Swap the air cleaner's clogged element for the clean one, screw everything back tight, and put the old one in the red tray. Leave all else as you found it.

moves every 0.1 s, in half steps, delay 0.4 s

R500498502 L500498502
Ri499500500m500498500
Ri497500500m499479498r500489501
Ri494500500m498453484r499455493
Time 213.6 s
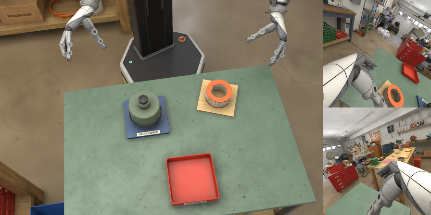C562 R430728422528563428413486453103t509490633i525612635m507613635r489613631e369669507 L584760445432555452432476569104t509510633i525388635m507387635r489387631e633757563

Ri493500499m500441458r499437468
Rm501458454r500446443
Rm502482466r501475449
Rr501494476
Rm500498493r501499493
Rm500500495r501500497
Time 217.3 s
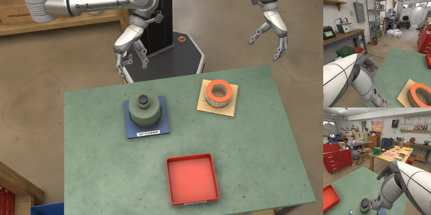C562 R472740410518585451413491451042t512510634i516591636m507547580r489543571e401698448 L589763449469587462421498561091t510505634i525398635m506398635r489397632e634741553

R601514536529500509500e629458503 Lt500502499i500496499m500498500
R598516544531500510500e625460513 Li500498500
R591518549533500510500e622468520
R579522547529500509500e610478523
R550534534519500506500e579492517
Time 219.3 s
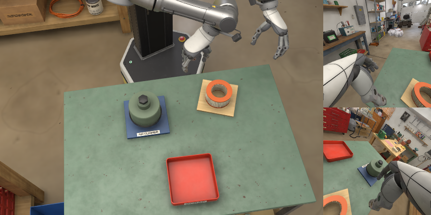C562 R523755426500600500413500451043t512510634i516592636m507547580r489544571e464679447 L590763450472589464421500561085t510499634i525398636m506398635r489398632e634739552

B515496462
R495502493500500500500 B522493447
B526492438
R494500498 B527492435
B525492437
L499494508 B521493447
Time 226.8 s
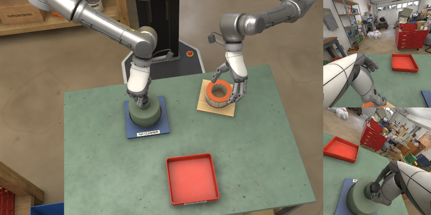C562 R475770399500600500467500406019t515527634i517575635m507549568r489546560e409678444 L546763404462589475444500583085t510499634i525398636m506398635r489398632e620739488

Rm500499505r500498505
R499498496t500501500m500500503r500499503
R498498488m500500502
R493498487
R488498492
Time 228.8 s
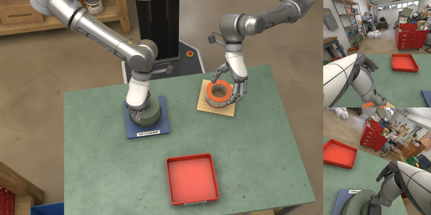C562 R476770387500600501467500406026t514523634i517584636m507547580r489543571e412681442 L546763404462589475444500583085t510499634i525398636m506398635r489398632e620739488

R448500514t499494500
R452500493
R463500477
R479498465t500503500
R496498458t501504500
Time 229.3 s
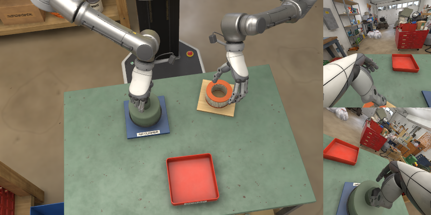C562 R476769396500600500467500406033t513516634i517584636m507547580r489543571e409679444 L547763404462589475444500583085t510499634i525398636m506398635r489398632e620739488

R517496462t501507500
R535496471t501508500
R549498488e548502484
R551500508
R538498529t500498501
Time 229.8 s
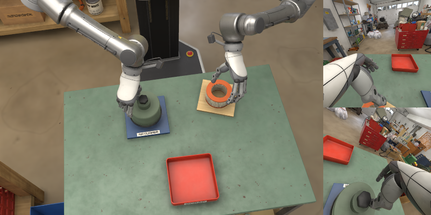C562 R467770390499600501467500406037t512512634i517584636m507547580r489543571e403681445 L546763404462589475444500583085t510499634i525398636m506398635r489398632e619739488

R523496542t499497501
R501496545t499495501
R482498544t499492501
R466500533t499492500
R453500520
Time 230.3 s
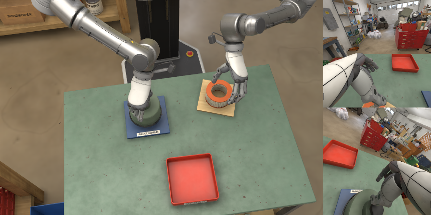C562 R477770388500600500467500406026t514523634i517584636m507547580r489543571e412681442 L546763404462589475444500583085t510499634i525398636m506398635r489398632e620739488

R453498499
R460498482
R473500469t500503500
R488500460t501504500
R510498459t501506500
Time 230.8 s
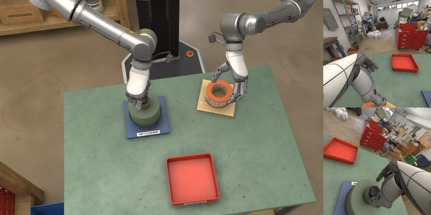C562 R473769397500600500467500406035t513514634i517584636m507547580r489543571e408678445 L546763404462589475444500583085t510499634i525398636m506398635r489398632e620739488

R530496465t501507499
R545498483t501505499
R551498502
R544498524
R530496539t499497501e528492496
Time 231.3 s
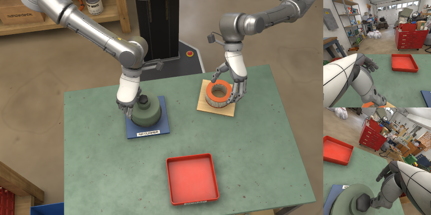C562 R467770388499600501467500406034t513515634i517584636m507547580r489543571e404681445 L546763404463589475444500583085t510499634i525398636m506398635r489398632e619739488

R507496544t499496501e511486504
R491498545t499493501
R484500532t499493501
R487500515t499495500
Rt500498500
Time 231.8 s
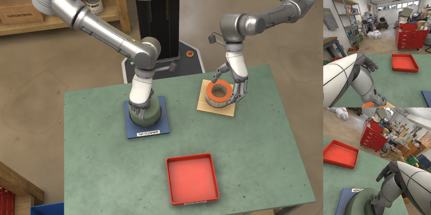C562 R478769389500600500467500406025t514524633i517584636m507547580r489543571e413681442 L546763404462589475444500583085t510499634i525398636m506398635r489398632e620739488

hold
R498498502t500501500
R485498507t500502500
R468498513t500503500
R456498505
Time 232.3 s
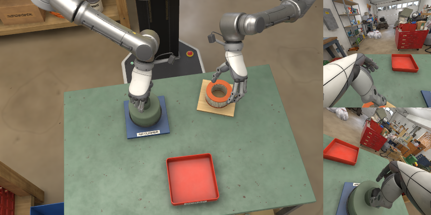C562 R477769395500600500467500406034t513515634i517584636m507547580r489543571e412678444 L546763404462589475444500583085t510499634i525398636m506398635r489398632e620739488

R457498490t501505500
R468498474
R482500461t501506500
R502500457
R523498461t501507499
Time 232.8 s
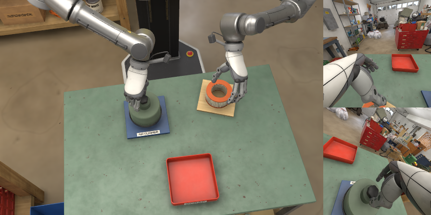C562 R472769396500600500467500406035t513514634i517584636m507547580r489543571e407678445 L546763404462589475444500583085t510499634i525398636m506398635r489398632e620739488

R540498478t501505499
R548498496
R542496516t500498500
R533496532t499496501
R515498542t499495501
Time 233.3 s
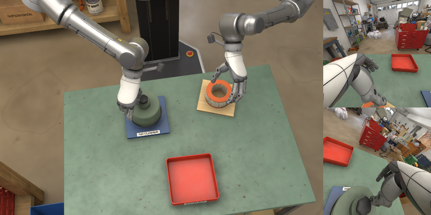C562 R469769387500600501467501405028t514521634i517584636m507547580r489543571e405681444 L546763404463589475444500583085t510499634i525398636m506398635r489398632e619739488

R497500545t499493501
R478498541t498491501
R460500533t498491500e472490512
R449500512t499495500
R452500495t500499500
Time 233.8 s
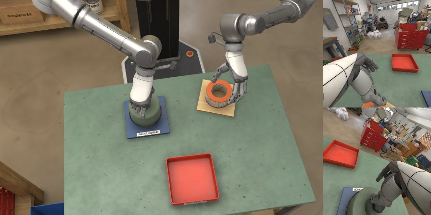C562 R479769390500600500467500406024t514525634i517584636m507547580r489543571e413680443 L546763404462589475444500583085t510499634i525398636m506398635r489398632e620739488

R465498476t500501500
R479498465t501503500
R498498460t501504500
R514498460t501506500
R535498471t501508500
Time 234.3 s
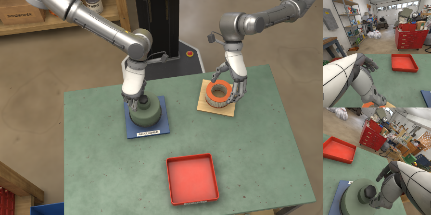C562 R470769396500600500467500406036t512513634i517584636m507547580r489543571e405678446 L546763404462589475444500583085t510499634i525398636m506398635r489398632e620739488

R552498485t501506499
R553498508
R540496529t500499500
R520496541t499497500
R501498547t499496501
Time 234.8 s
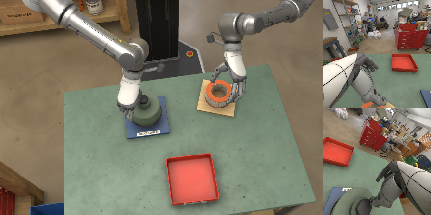C562 R469769386500600501468501405030t513519634i517584636m507547580r489543571e406681444 L545763404463589475444500583085t510499634i525398636m506398635r489398632e619739488

R482500542t499492501
R466500535t499492501e476490511
R453500518t499496500
R451498500
R460498482t500501500
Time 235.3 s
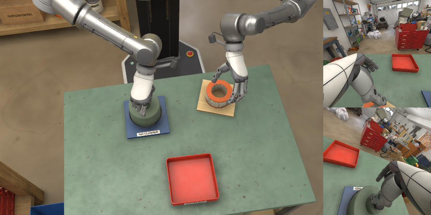C562 R479769392500600500467500406025t514524633i517584636m507547580r489543571e413679443 L546763404462589475444500583085t510499634i525398636m506398635r489398632e620739488

R471500469t500502500
R490498461t501503500
R508498460t501506500
R528498468t501506500
R547498480t501506500
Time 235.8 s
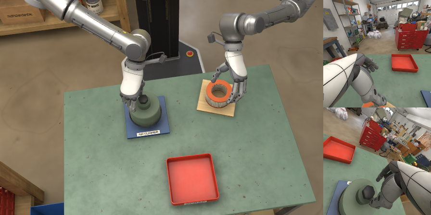C562 R469769395500600500467500406035t513514634i517584636m507547580r489543571e404678446 L546763404462589475444500583085t510499634i525398636m506398635r489398632e620739488

R551498502
R546498524t500499500
R528496537t500498500
R509496545t499496500
R489498545t499493500e495488507
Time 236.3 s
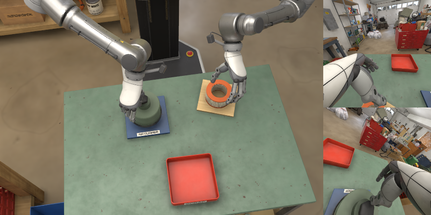C562 R471769386500600501468501405028t514521634i517584636m507547580r489543571e408681443 L545763404463589475444500583085t510499634i525398636m506398635r489398632e619739488

R473498540t499491500
R472500534t499493500
R484500530
R498500519t500501500
R502500508t500503500
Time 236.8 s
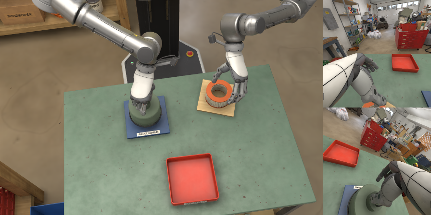C562 R479769393500600500467500406028t514521634i517584636m507547580r489543571e412678443 L547763404462589475444500583085t510499634i525398636m506398635r489398632e620739488

hold
R499498504
hold
hold
R498500500500504500500i500498499
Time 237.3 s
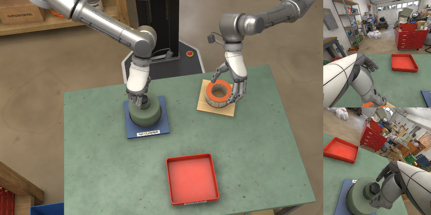C562 R475769399500600500467500406033t513516634i517584636m507547580r489543571e409677445 L546763404462589475444500583085t510499634i525398636m506398635r489398632e619739488

R500502500500508500500t500503500i499495499
R500502502500504500500t501504501i500495500
R501498504500498498500t501504500i500496500
R498496502500494498500t501504500i500496500
R498496502500494500500t501504500i500495500
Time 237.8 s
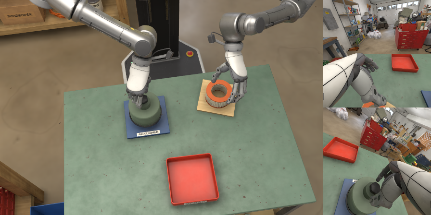C562 R475769399500600500466500406031t513518634i517583636m507547580r489543571e410677445 L546763404462589475444500583085t510499634i525398636m506398635r489398632e620739488

R498498502500494500500t501504500
R498498502498494500500t501504500i500495500
R498498502500494500500t501504500i500495500
R498496502500494500500t501504500i500495500
R498498502500494500500t500503499i500496499
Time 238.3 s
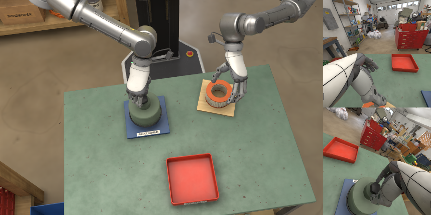C562 R475769399500600500467500406022t514523634i517577635m507547580r489543571e409677445 L546763404462589475444500583085t510499634i525398636m506398635r489398632e620739488

R498498502500494500500t500508498i501490497m500500497r500500498
Rt501514496i502485495r500500497
Rt501515496i502485495m500500496r500500497
Rt501516496i502485496m500500497r500500497
Rt501515496m500500497r500500497
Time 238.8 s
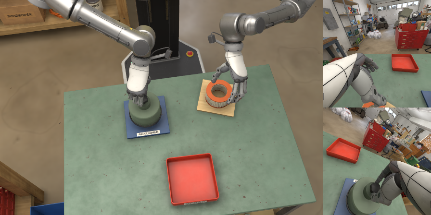C562 R475769399500600500472500404017t515527634i516573636m507547580r489543571e408677445 L546763404462589475444500583085t510499634i525398636m506398635r489398632e620739488

R498496502t501515496m500500497r500500497
R498492502t501515497m500500497r500501497
R500486502t501514497i502484496m500500497r500501497
R500482502t501514497m500500497r500501497
R498482502t501515497m500500497r500501497
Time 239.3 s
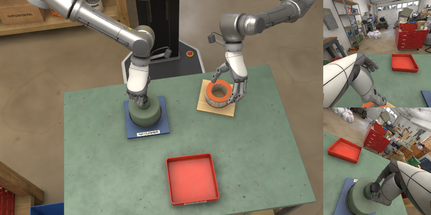C562 R475769399500600500474500403015t515528634i517572635m507547575r489544567e407677445 L546763404462589475444500583085t510499634i525398636m506398635r489398632e620739488

R498482502t501515496m500500497
R496482501t501515496m500501497r500501498 L494498501
R482480493t501515496r500501499 L472498502
R466484482t500515496 L443498499
R443514471t500515496r500501500 L414496497
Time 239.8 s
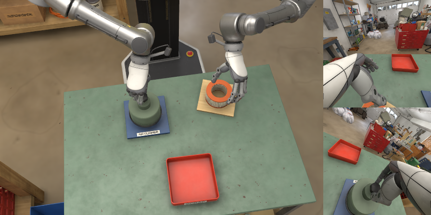C562 R475766399500600500474500403015t515528634i517572635m507548570r489545562e407676446 L546763404462589475444500583085t510499634i525398636m506398635r489398632e620739488

R423546460t500515496e460528502 L395496495
R416564456500500500500t500515496e459538498 L387496494
R418564455t500515496 L385498496
R418564457500500502500t500515496 L387496498e406500439
R418564459t500515496 L389496498e404502446
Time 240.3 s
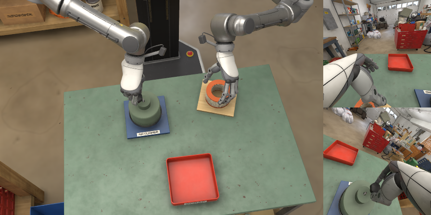C562 R469763396500600500474500404016t515528634i516572635m507549568r489546560e401676448 L536763404462589475444500583085t510499634i525398636m506398635r489398632e613739481

R418564459t500515496 L389496498e398500451
R420564457498502500500t500515496 L389496496e400492457
R422568458t500515496 L389498498498498500500e405472462
R431570463t500515496 L395502496e410466469
R455564478t500515496 L420510500e431486481
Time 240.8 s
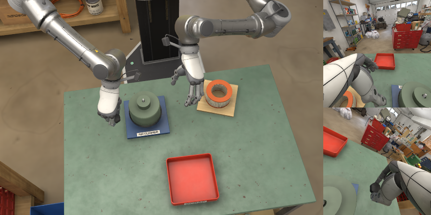C562 R447781383499600502474501403016t515528634i516572635m507549568r489547560e390686448 L506763402463589475444500583085t510499634i525398636m506398635r489398632e590739464

R480554492t500515496 L449518500e453508491
R500538500498500502500t500515496 L480512502e475512497
R504524501t500515496 L496502503
R502510502t500515496
Rt500515496
